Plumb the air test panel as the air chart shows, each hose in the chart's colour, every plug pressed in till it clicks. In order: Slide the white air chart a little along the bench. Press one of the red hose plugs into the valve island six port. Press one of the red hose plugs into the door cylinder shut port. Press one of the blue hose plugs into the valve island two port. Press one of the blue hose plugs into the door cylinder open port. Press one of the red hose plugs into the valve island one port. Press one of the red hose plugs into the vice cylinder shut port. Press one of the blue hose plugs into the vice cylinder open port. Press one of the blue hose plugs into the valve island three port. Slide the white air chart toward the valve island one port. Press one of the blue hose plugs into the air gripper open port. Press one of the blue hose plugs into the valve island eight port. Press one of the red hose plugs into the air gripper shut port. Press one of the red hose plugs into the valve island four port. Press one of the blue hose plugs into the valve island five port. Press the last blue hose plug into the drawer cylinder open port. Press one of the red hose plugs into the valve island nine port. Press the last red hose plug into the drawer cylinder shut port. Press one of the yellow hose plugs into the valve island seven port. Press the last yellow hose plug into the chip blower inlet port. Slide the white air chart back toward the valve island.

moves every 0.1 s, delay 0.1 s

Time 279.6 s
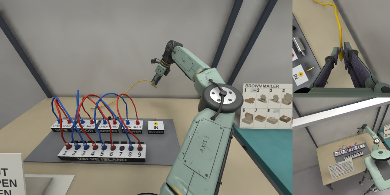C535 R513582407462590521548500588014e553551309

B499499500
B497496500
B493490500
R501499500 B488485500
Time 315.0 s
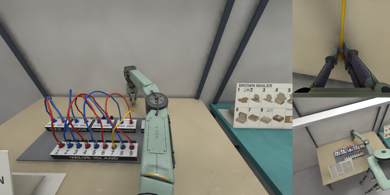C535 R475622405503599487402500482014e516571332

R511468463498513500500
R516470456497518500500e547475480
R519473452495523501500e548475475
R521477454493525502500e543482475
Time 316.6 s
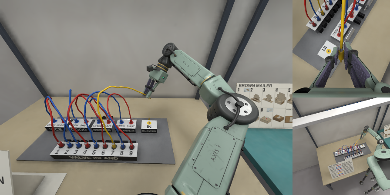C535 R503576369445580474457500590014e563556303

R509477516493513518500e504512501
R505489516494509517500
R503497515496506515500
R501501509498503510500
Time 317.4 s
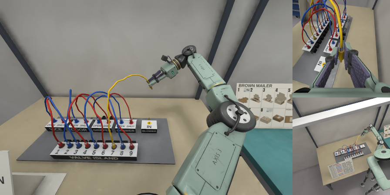C535 R507567377419556480476500597014e564564305

B492500500
B478500500
R500498498500501500500 B462500500
B450500500
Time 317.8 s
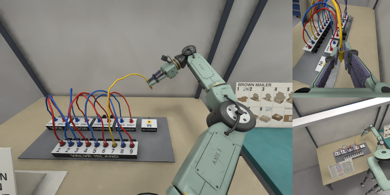C536 R507568377420556479475500597014e564563301

R500498498 B444499500
B441499500
B446500500
B454500500
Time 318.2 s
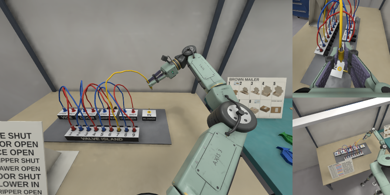C535 R507567377419556481477500597014e564564302

B467500500
B483500500
hold
hold
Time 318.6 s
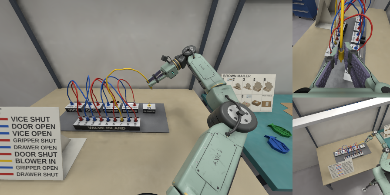C535 R507567377419556481477500597014e565564305

hold
hold
hold
hold
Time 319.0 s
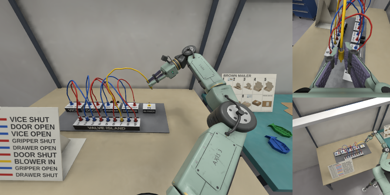C535 R507568377419556480476500597014e565564304

hold
R500509509498502508500
R501521519496504517500
R501537526496504520500
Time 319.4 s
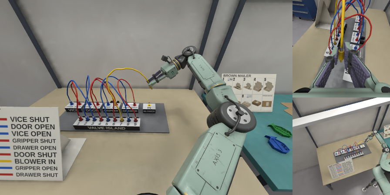C535 R507570380415549481478500598014e565571307

R500546526497503517500
R499549521498503512500
R499548517498503508500
R500543512499502505500
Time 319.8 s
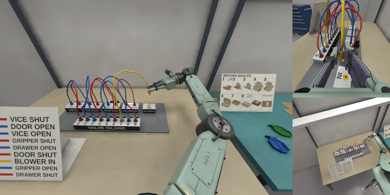C535 R507589389405528483483500598014e562589311

R500538508500501503500e494519505
R500531504e497513502
R499522502e498509500
R500513501e499505500
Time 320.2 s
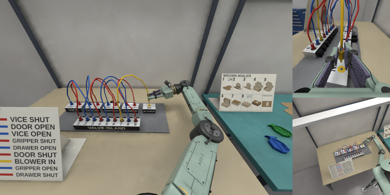C535 R507604392404524484484500599014e560595312

hold
hold
hold
hold
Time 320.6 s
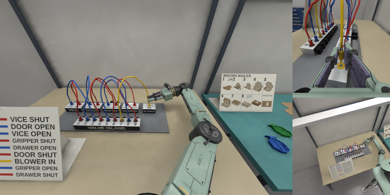C535 R507606393404524484484500599014e560596312

hold
R500499501
hold
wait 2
R501505500499500502500
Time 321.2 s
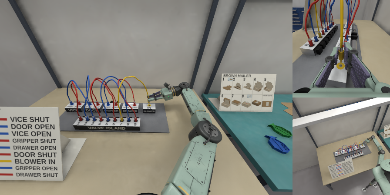C535 R507606393404524484484500599014e559596312

R502509499499500503500
R502509499500500503500
R502506500500500501500
R500506500
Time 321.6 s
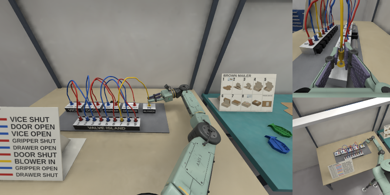C535 R507609393403521484484500599014e559598312

R499507500
R500506500
R500505500
R500504500
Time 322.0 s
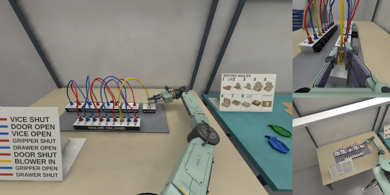C535 R508611393403520484484500599014e559600313

hold
hold
R500506500
R500509500
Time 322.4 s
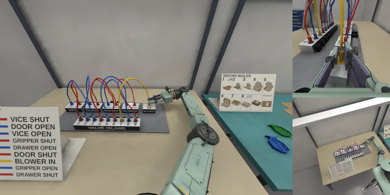C535 R508611393403520484484500599014e558600313

R500514500
R500517500
R499522500
R499524500
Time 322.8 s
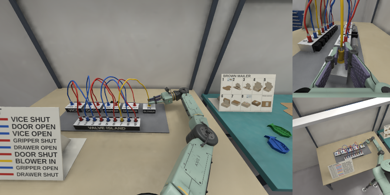C535 R508614393403518485484498599014e558602313

R499520500
R499517500
hold
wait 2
R499509500
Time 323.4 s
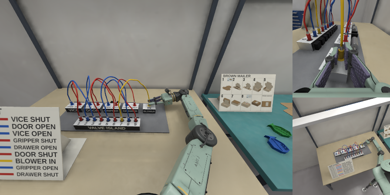C535 R508614394403517485484498599014e558603313

R499502500498500495510
R499500500
hold
hold
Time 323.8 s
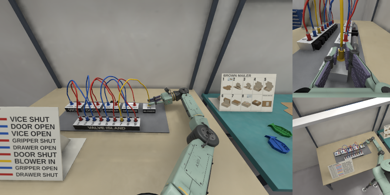C535 R508614393403520485484499599024e559601312

R502500500
R513493499
R524484495500500499500
R522472483500500497500
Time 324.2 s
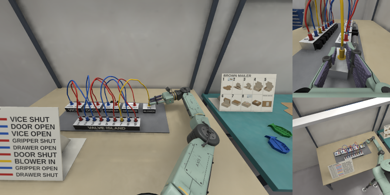C535 R513611392404522485484500599024e560599312

R512464470501499494500e533479471
R499460461501499493500
R489462457501499493526
R482464455501499493500
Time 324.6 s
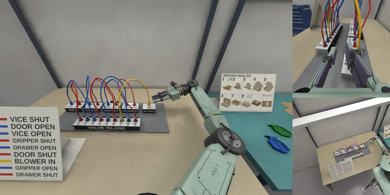C535 R513595377406531484484500599024e574590297

R479466456501499493500
R476466456501499494500e517475471
R473466457501499494500
R470467460501498493500
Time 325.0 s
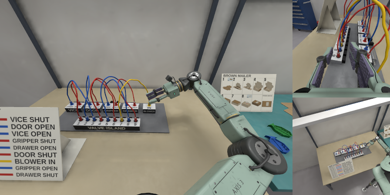C535 R504581358410541484483500599050e582581284

R465468462501498493500
R459470467501499493500
R455473473501500493500e494465497
R449475479501500493500e488460504
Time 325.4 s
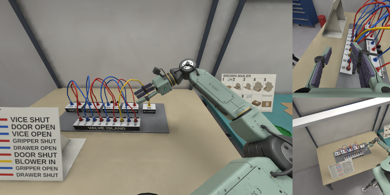C535 R487568344416551484482500598050e582567280

R444477483502501493500
R443479487502501494500
R442482491501502494500e476475525
R442485494500502496500e473488535
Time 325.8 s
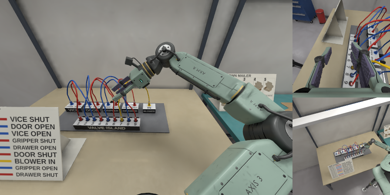C535 R464559338422561487484500599050e573552287

R441486495500501496500e469495541
R442487496497501496500e463500546
R440487496494501496500e455500548
R439489497490501495500e446499547
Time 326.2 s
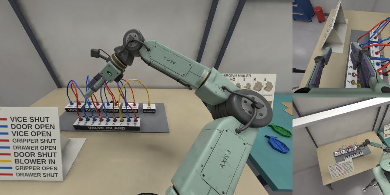C535 R438554336426565485485506599050e556551306

R440490497488501494500e441499542
R441491497487502494500e437501537
R439492497487503493500e431503533
R440494497487504493500e433501524
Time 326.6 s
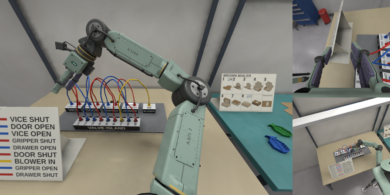C535 R413550335432569473489526596050e529550323

R441496496487504494500e434501517
R444499494488504494500e438501510
R448503494489504495500e446499504
R457507493492503496500
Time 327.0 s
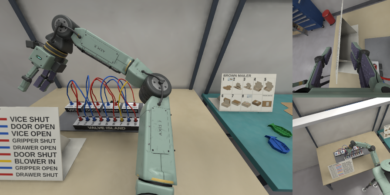C535 R389549332438569464497544590050e502550327

R465510492495502498500
R475512493497502499500
R483512494
R492507497
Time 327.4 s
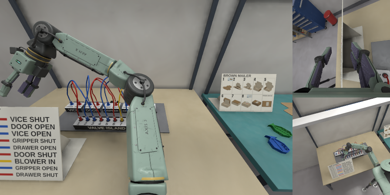C535 R377554329439569461500549587050e492551327

R498502499
hold
hold
R493508495500500500490
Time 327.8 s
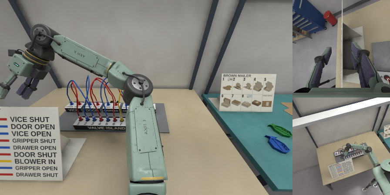C535 R376554329438569461500549587050e492551327

R485517491
R481521489
R482520489
R482520488
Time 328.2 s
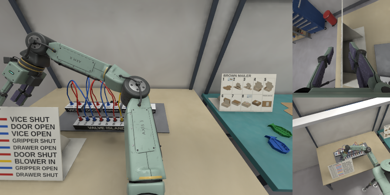C535 R370562324439569461500549587040e488554328

R483519489500500500490
R485517490
R488513493
R494507497
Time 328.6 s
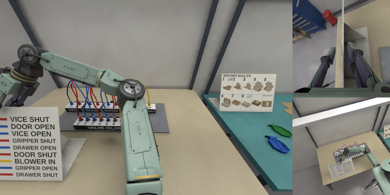C535 R363569320439569461500549587030e484557328

R498502499
hold
R500500500500500500470
hold
hold
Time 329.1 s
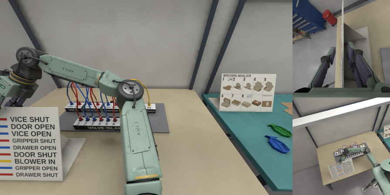C535 R363570320439569461500549587025e484557328

hold
hold
hold
hold
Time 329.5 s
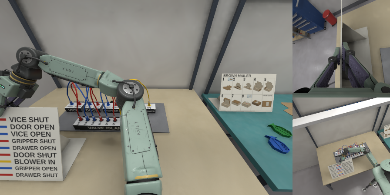C535 R363570320439569461500549587003e484557328

hold
hold
hold
R502490499
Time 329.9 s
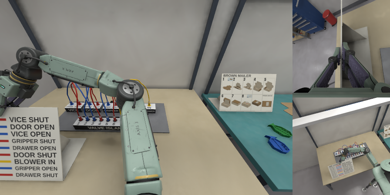C535 R363570320439569461500549587003e484557328

R506481499
R518480500
R532485500
R545492501
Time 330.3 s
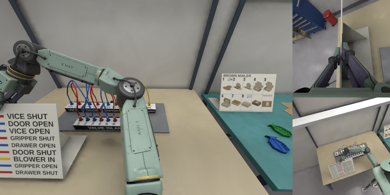C535 R368564320439569462500549587003e491554328

R552496500
R554499499499500500500
R555500499
R554500499
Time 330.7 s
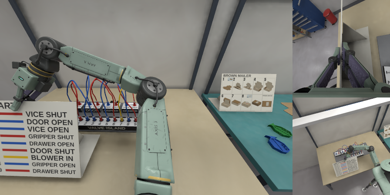C535 R389562320438569463501548587003e513556329

R553500499
R553499499
R554499499
R554499500
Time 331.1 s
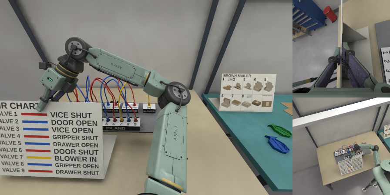C535 R412562319438569462501548587003e533560325

R552500500
R552500499
R552499499
R550499500
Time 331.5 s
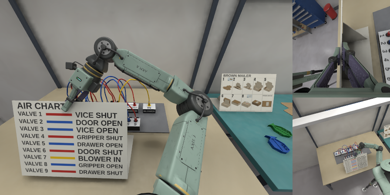C535 R435563319438569462501549587003e549566318

R547500500
R540503499
R533507500e522513484
R520511500
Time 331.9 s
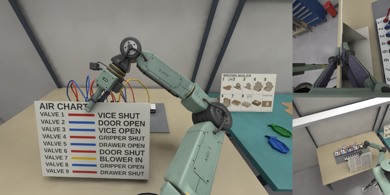C535 R453564319438569462501549587003e561572310

R509514500
R503512500
R501507500
R500504500
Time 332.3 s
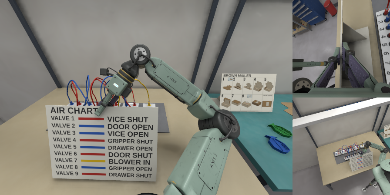C535 R457569319438569462500549587003e563576309

R500503500499500500500
hold
hold
hold
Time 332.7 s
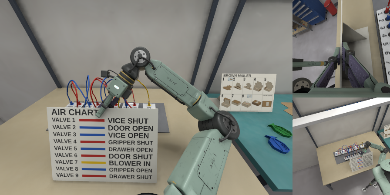C535 R457570319438569461501550587003e563576309

R500500500501500500514
R500499500
hold
hold
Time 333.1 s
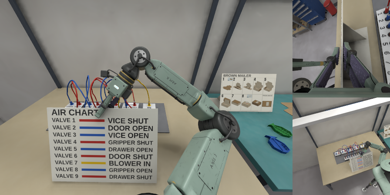C535 R457569319438569462501549587017e563576309

hold
hold
R506494504500500500520
R516483510
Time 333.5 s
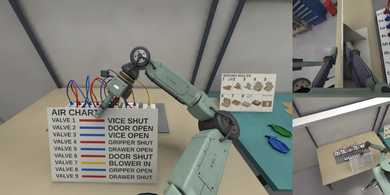C535 R458568320438569462501549587022e563576309

R523475514
R525471516
R525472516
R524473515
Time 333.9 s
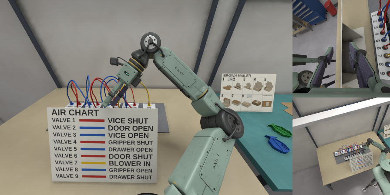C535 R469557326438569462500549587040e564571308

R524473515
R525472515
R520478512
R509490506
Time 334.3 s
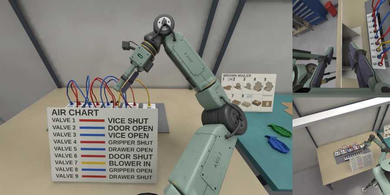C535 R479546332438569462501549587040e562565307

hold
R499500500
hold
hold
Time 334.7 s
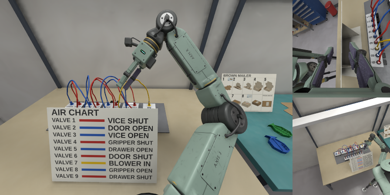C535 R479545333438569462500549587040e562564307

hold
hold
hold
hold
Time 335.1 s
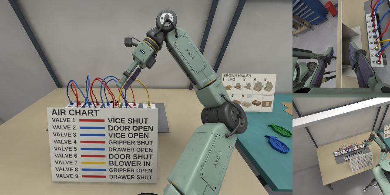C535 R479545333438569462500549587040e562564307

hold
hold
hold
hold
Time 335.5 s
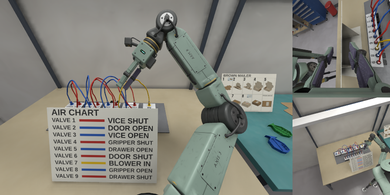C535 R479545333438569462500549587040e562564307

done
